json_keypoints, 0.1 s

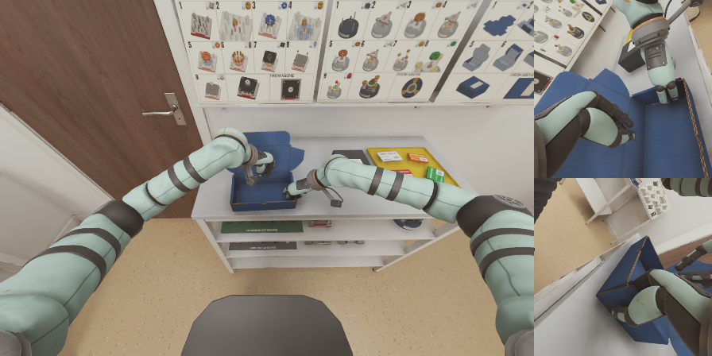R 473 -95 25, 24 0 -97, 1 100 0, 4, tips 12 33 104, 18 49 106, 2 50 105. L 503 7 114, 9 0 -100, -68 73 -6, 2, tips 12 -32 105, 18 -47 106, 3 -47 105. Base. Head 0 45. Camera 118 0 549, 65 0 -76, 0 -100 0
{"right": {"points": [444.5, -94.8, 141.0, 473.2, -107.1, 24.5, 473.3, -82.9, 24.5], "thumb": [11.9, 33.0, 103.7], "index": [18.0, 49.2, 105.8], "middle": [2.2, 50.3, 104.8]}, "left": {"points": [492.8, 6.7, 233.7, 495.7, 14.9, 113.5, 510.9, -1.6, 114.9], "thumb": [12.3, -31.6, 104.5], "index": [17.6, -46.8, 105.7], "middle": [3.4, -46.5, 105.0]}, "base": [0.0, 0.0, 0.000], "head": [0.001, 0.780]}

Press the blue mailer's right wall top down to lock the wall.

{"right": {"points": [444.6, -95.2, 140.9, 473.4, -105.4, 24.4, 473.5, -85.4, 24.4], "thumb": [13.1, 51.4, 95.6], "index": [17.9, 39.8, 102.5], "middle": [3.6, 41.1, 100.8]}, "left": {"points": [503.8, -11.8, 230.3, 503.8, -6.5, 109.9, 520.7, -21.3, 111.3], "thumb": [12.4, -31.7, 104.5], "index": [17.6, -47.1, 105.0], "middle": [3.3, -46.7, 105.1]}}
